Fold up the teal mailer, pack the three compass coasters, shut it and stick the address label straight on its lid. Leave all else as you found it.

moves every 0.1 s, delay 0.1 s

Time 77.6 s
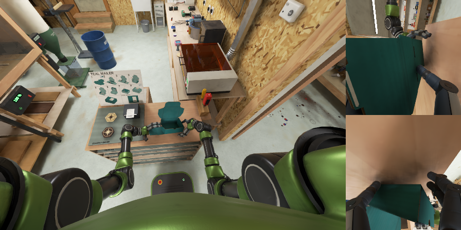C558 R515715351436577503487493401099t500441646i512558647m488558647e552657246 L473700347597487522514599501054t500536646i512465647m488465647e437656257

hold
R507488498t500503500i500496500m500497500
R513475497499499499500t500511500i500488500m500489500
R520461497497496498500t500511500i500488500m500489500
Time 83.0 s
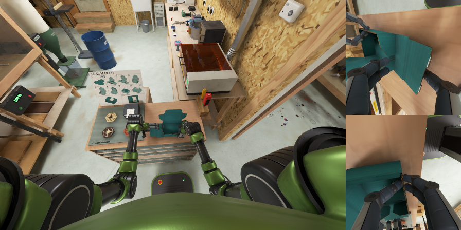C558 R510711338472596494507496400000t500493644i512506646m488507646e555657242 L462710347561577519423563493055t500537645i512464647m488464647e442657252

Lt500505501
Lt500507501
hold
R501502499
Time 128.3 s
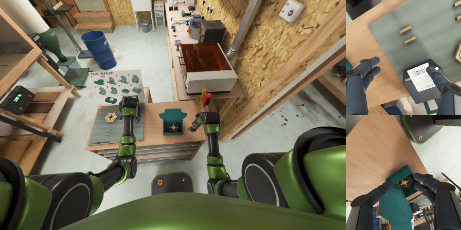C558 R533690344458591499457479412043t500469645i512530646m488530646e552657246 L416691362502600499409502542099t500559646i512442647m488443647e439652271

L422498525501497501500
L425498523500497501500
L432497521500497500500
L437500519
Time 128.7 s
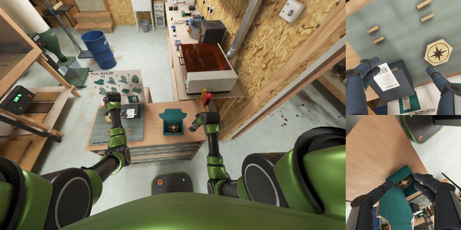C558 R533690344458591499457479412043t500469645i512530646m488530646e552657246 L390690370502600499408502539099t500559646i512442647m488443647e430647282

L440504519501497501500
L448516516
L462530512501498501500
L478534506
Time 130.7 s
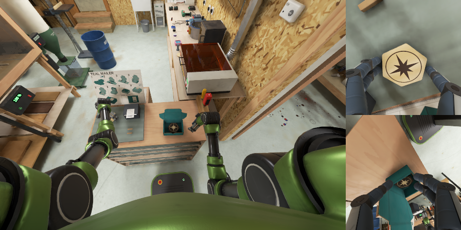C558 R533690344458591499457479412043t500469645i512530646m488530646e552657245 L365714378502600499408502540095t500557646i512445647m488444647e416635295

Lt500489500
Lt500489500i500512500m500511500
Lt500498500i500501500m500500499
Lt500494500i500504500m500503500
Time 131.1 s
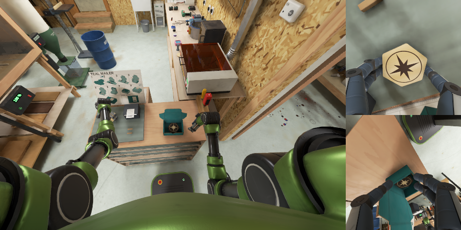C558 R533690344458591499457479412043t500469645i512530646m488530646e552657245 L365714378502600499408502540082t500551646i512451647m488451647e416635295

Lt500489500i500508500m500507500
Lt500488500i500510500m500508500
Lt500487500i500511500m500509500
L501496499m500510500
L501493499
L500487499
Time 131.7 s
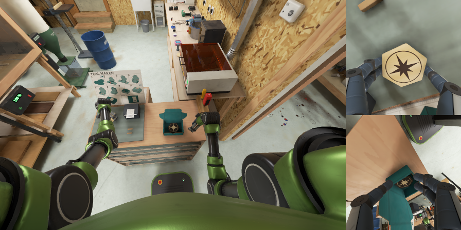C558 R533690344458591499457479412043t500469645i512530646m488530646e552657245 L365714378502600499408502540082t500550645i512451647m488451646e416635295

L500480499
L500464498
L502450498
L509445496
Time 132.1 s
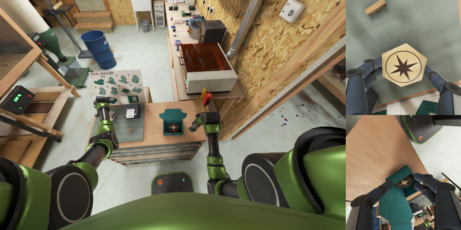C558 R533690344458591499457479412043t500469645i512530646m488530646e552657245 L365708378502600499408502540082t500550645i512451647m488451647e417637294

L519451493500501500500
L530466490
L540481487
L551492483499502500500
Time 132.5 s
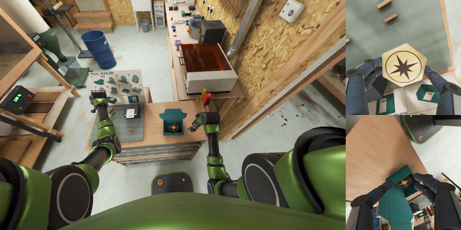C558 R533690344458591499457479412043t500469645i512530646m488530646e552657245 L369692376501600500409501541082t500550645i512451647m488451647e420640290

L561498480
L567500477499502500500
L570501476500502499500
L571502476500502499500
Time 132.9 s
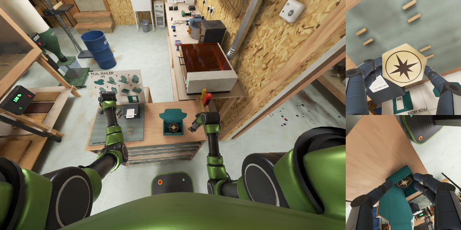C558 R533690344458591499457479412043t500469645i512530646m488530646e552657245 L388691370501600499410501543082t500550645i512451647m488451647e429647281

L569502477500502499500
L564502479
L560502481499502500500
L561502480499502500500
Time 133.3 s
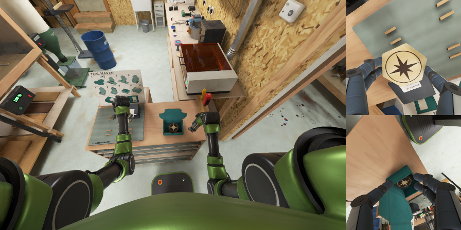C558 R533690344458591499457479412043t500469645i512530646m488530646e552657246 L411691363501600500410501545082t500550645i512451647m488451647e438652271

L564502479
L568502477500502499500
L569502477500502499500
L570502477500503499500
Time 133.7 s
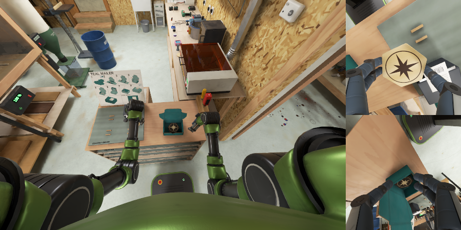C558 R533690344458591499457479412043t500469645i512530646m488530646e552657246 L432692357500600499411501546082t500550645i512451647m488451647e443654264

L570503478
L570505482500502499500
L569507488499502499500
L564508495499503499500
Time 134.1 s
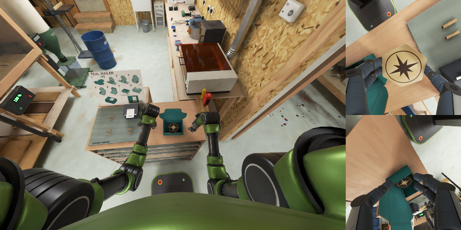C558 R533690344458591499457479412043t500469645i512530646m488530646e552657246 L455693350501600500413501549082t500550645i512451647m488451647e447655260

L559510501
L559511505500503499500
L563511509
L567509511500502499500
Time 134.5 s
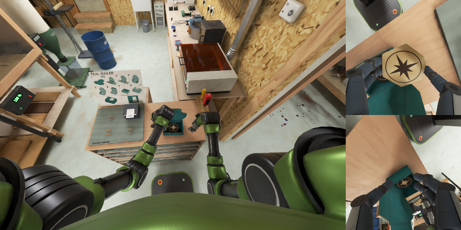C558 R533690344458591499457479412043t500469645i512530646m488530646e552657246 L476697350501600499414501551082t500550645i512451647m488451647e453654264

L564506512
L546503508500501500500
hold
L507499500
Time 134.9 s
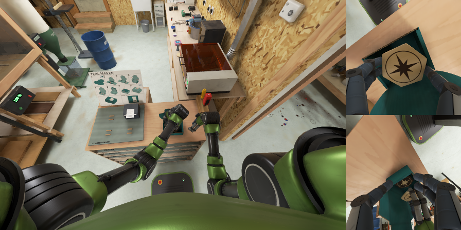C558 R533690344458591499457479412043t500469645i512530646m488530646e552657246 L496699353501600499415501553082t500550645i512451647m488451647e463649273

hold
hold
hold
hold
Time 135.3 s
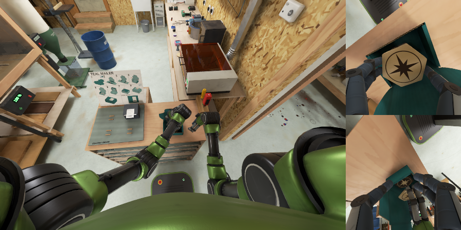C558 R533690344458591499457479412043t500469645i512530646m488530646e552657246 L498699354501600499415501553082t500550645i512451647m488451647e464648274

hold
L499500499
hold
hold
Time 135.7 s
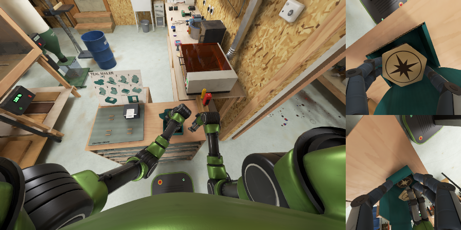C558 R533690344457590499457479412043t500469645i512530646m488530646e552657246 L498699354501600499415501553082t500550645i512451647m488451647e464648274

L499508500
L500517501
L500524502
L500526502
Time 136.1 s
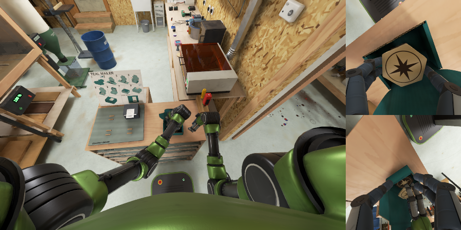C558 R533690344458591499457479412043t500469645i512530646m488530646e552657246 L498703354501600499415501553082t500550645i512451647m488451647e464648274

L500528501
L500528500
L500523499
L500516499
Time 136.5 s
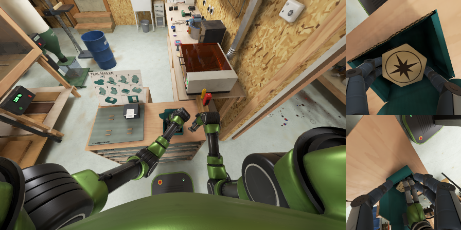C558 R533690344458591499457479412043t500469645i512530646m488530646e552657246 L498712355501600499415501553082t500550645i512451647m488451647e465648275

L499509499
hold
hold
L499500498
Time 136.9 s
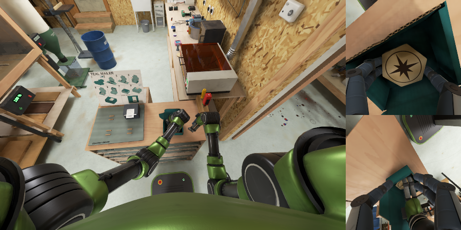C558 R533690344457591499457479412043t500469645i512530646m488530646e552657246 L499715355501600499415501553082t500550645i512451647m488451647e465648275

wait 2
Lt500494500i500505500m500505500
Lt500499500i500500501m500500501
Lt500502500i500498500m500498500
Lt500503500i500497500m500497500
Lt500504500i500497500m500497500
Li500497500m500497500
Lt500503500
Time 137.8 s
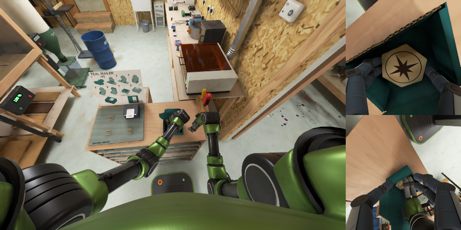C558 R533690344458591499457479412043t500469645i512530646m488530646e552657246 L498716355501600499415501553090t500554645i512447647m488447647e465648275

hold
L500495499t500501500
L500489499
L499478499
L499468499
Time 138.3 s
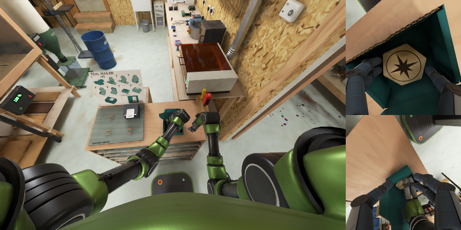C558 R533690344457591499457479412043t500469645i512530646m488530646e552657246 L499714355501600499415501553092t500556645i512446647m488446647e465648275

L498458497501502499500t500495500i500504500m500504500
L497450493501506498500
L493446489502512495500t500488500i500511500m500512500
L490445486503518493500t500488500i500511500m500512500
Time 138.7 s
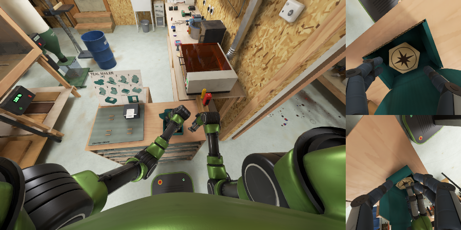C558 R533690344457590499457479412043t500469645i512530646m488530646e552657246 L498700354502600500417502556085t500551645i512449647m488449647e463649273

L486447486505524490500t500488500i500511500m500512500
L484449489506529489500t500488500i500512500m500512500
L484452494507532488500t500488500i500512500m500512500
L484455499507533487500t500489500i500512500m500512500
